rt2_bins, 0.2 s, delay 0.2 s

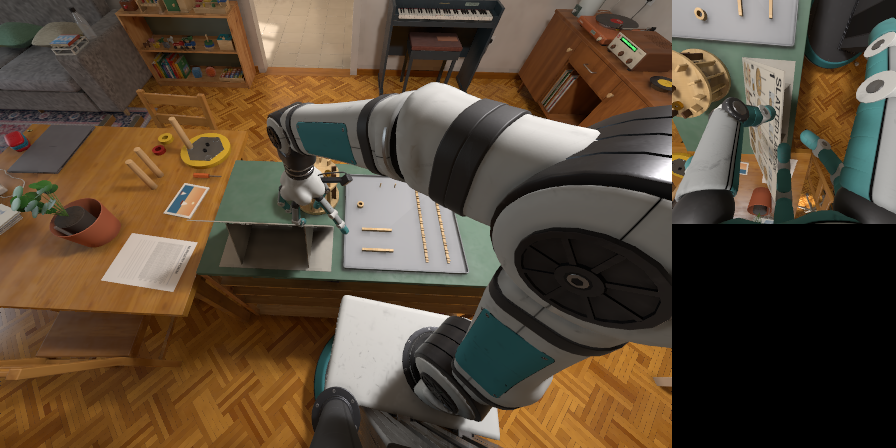R 345 349 344, 0 0 -100, -76 66 0, 44, tips 0 -30 146, 112 -37 129, 18 24 147, -18 24 147, -112 -36 130. Base. Camera 7 202 876, 50 10 -86, 20 -98 0

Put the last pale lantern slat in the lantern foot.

1 128 128 128 128 128 128 184 128 128 128 128 128 128 128 128 128 128 128 128 128 128 128 128 128 128
